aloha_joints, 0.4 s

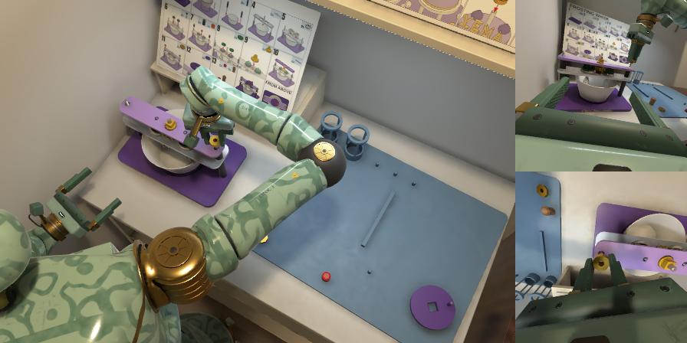R joints 83 73 -79 115 -129 110 -148, 404 -364 1027, 0 0 -100, 44 90 0, 27. L joints -3 3 -26 110 88 -42 116, 391 -64 979, 48 -88 4, -88 -48 -1, 110. Torso joints 375. Base. Camera -190 -333 2025, 43 -9 -90, -29 -96 -4
[-0.058, 0.055, -0.457, 1.927, 1.540, -0.729, 2.030, 1.00, 1.442, 1.281, -1.379, 2.012, -2.259, 1.921, -2.587, 0.25, 0.375, 0.000, 0.000, 0.000]

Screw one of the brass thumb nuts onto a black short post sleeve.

[-0.058, 0.055, -0.457, 1.926, 1.540, -0.729, 2.030, 1.00, 1.406, 1.276, -1.389, 2.009, -2.268, 1.876, -2.559, 0.00, 0.375, 0.000, 0.000, 0.000]
